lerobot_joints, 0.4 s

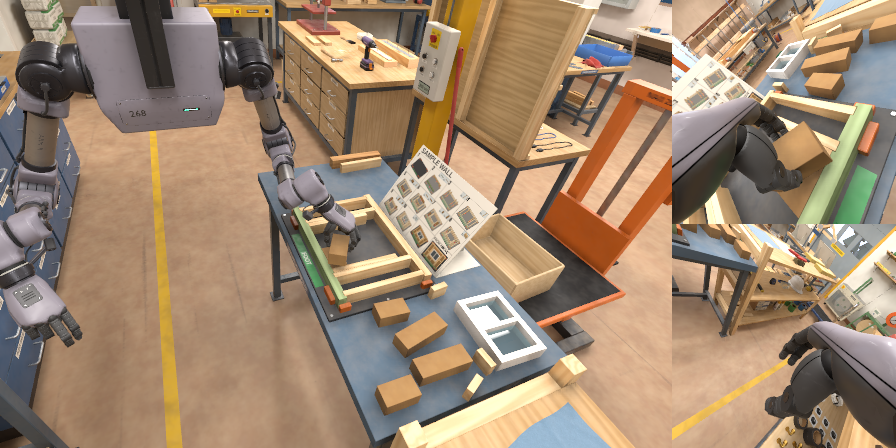R joints -11 24 127 35 -77 -14, 400 -290 160, 0 0 -100, 87 50 0, 59, tips 15 10 124, 24 84 125, 5 83 125, -11 40 66, -27 38 59. L joints -29 17 124 -20 -80 71, 289 413 115, 1 0 -100, -50 -86 0, 50, tips 15 -14 124, 23 -79 125, 5 -79 125, -12 -43 56, -28 -40 51. Torso joints 615. Base. Camera 1042 30 894, -70 33 -64, 37 92 8
{"right_j1.pos": -11.2, "right_j2.pos": 24.1, "right_j3.pos": 126.8, "right_j4.pos": 34.9, "right_j5.pos": -76.5, "right_j6.pos": -13.9, "right_grip.pos": 61, "right_thumb_x.pos": 14.6, "right_thumb_y.pos": 9.8, "right_thumb_z.pos": 124.3, "right_index_x.pos": 23.8, "right_index_y.pos": 83.5, "right_index_z.pos": 125.4, "right_middle_x.pos": 5.0, "right_middle_y.pos": 83.4, "right_middle_z.pos": 125.0, "right_ring_x.pos": -11.3, "right_ring_y.pos": 39.9, "right_ring_z.pos": 65.7, "right_little_x.pos": -27.1, "right_little_y.pos": 37.6, "right_little_z.pos": 59.4, "left_j1.pos": -28.6, "left_j2.pos": 16.6, "left_j3.pos": 123.8, "left_j4.pos": -20.0, "left_j5.pos": -80.4, "left_j6.pos": 70.8, "left_grip.pos": 52, "left_thumb_x.pos": 15.4, "left_thumb_y.pos": -13.5, "left_thumb_z.pos": 124.3, "left_index_x.pos": 23.4, "left_index_y.pos": -78.8, "left_index_z.pos": 125.4, "left_middle_x.pos": 5.0, "left_middle_y.pos": -78.7, "left_middle_z.pos": 125.3, "left_ring_x.pos": -11.8, "left_ring_y.pos": -43.2, "left_ring_z.pos": 56.0, "left_little_x.pos": -27.7, "left_little_y.pos": -40.0, "left_little_z.pos": 50.9, "t1.pos": 615.3, "forward.pos": 0.0, "left.pos": 0.0, "turn_left.pos": 0.0}

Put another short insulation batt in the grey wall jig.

{"right_j1.pos": -11.2, "right_j2.pos": 24.0, "right_j3.pos": 126.9, "right_j4.pos": 34.7, "right_j5.pos": -76.6, "right_j6.pos": -14.0, "right_grip.pos": 61, "right_thumb_x.pos": 14.7, "right_thumb_y.pos": 9.4, "right_thumb_z.pos": 123.8, "right_index_x.pos": 23.8, "right_index_y.pos": 83.4, "right_index_z.pos": 125.1, "right_middle_x.pos": 5.0, "right_middle_y.pos": 83.3, "right_middle_z.pos": 125.0, "right_ring_x.pos": -11.5, "right_ring_y.pos": 40.0, "right_ring_z.pos": 65.3, "right_little_x.pos": -27.2, "right_little_y.pos": 37.9, "right_little_z.pos": 59.3, "left_j1.pos": -39.3, "left_j2.pos": 18.8, "left_j3.pos": 128.3, "left_j4.pos": -22.4, "left_j5.pos": -87.0, "left_j6.pos": 90.3, "left_grip.pos": 36, "left_thumb_x.pos": 17.0, "left_thumb_y.pos": -32.5, "left_thumb_z.pos": 121.3, "left_index_x.pos": 22.4, "left_index_y.pos": -69.8, "left_index_z.pos": 124.4, "left_middle_x.pos": 5.0, "left_middle_y.pos": -68.9, "left_middle_z.pos": 123.3, "left_ring_x.pos": -11.7, "left_ring_y.pos": -43.2, "left_ring_z.pos": 56.0, "left_little_x.pos": -27.5, "left_little_y.pos": -40.1, "left_little_z.pos": 50.9, "t1.pos": 615.3, "forward.pos": 0.0, "left.pos": 0.0, "turn_left.pos": 0.0}
